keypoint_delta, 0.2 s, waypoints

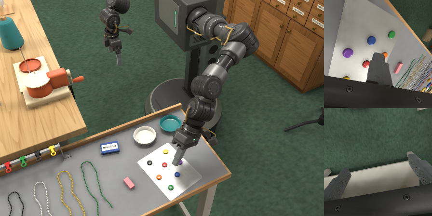R -234 895 1221, 0 100 0, 46 0 -89, 110. L 49 892 598, -37 82 -43, -54 -57 -62, 0. Camera 946, 0 72 69, 100 0 0

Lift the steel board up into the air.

R500506500 L500507500498497496502503502
